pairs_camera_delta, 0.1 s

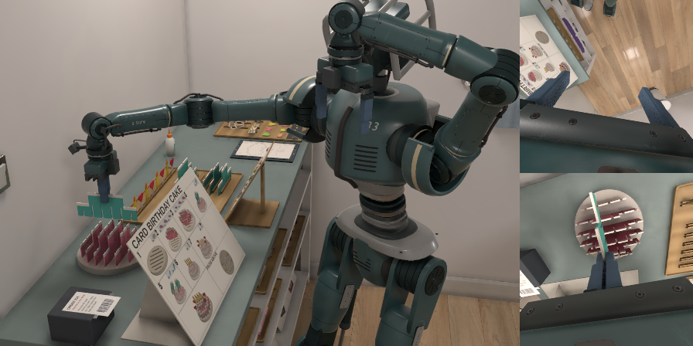R -420 66 1802, 1 91 42, 20 -41 89, 2. L 166 -107 1337, 1 91 42, 62 32 -72, 110. Base. Camera 1001, -1 -91 -42

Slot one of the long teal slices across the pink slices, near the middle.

R: position x=-2 y=+8 z=-1 rotation rx=+0.0 ry=-0.2 rz=+0.6 grip=-2 | L: position x=+0 y=+0 z=+1 | base forward=+0 left=+0 turn_left=+0.0
